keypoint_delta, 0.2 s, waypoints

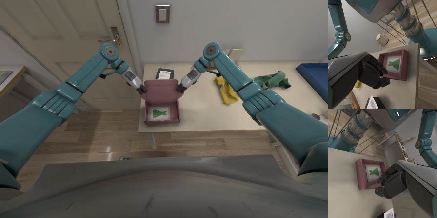R 107 471 395, -15 97 19, -77 1 -64, 15, tips 14 28 124, 21 56 125, 4 59 125. L -130 471 388, 14 97 20, -79 -1 61, 15, tips 14 -29 125, 21 -56 125, 4 -62 125. Base. Camera 627, 0 86 50, 100 0 0

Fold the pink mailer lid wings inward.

R493500491506500498508500511t501502500i500495500m500499500 L508500491494500498492500512t501499500i500505500m500499500 B500500500
